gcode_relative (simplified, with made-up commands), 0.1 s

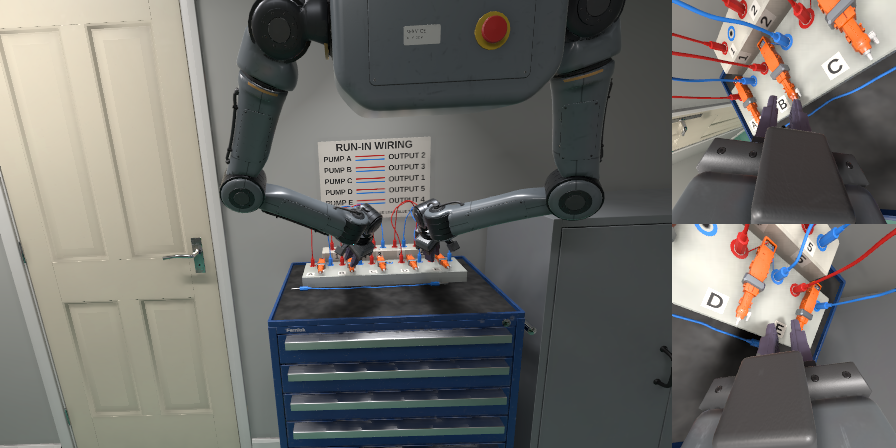R 451 -126 96, 58 -21 -79, 50 -67 55, 21. L 440 137 94, 60 21 -77, -59 -53 -60, 21. Base. Camera -602 157 463, 97 2 -23, 1 -100 -5

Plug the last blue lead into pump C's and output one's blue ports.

T1 G91 G1 X-5.2 Y0.5 Z-2.1 A-3.9 B4.1 C3.9 S20.6
T2 G91 G1 X-4.8 Y17.8 Z-2.1 A5.1 B3.7 C-1.4 S20.6
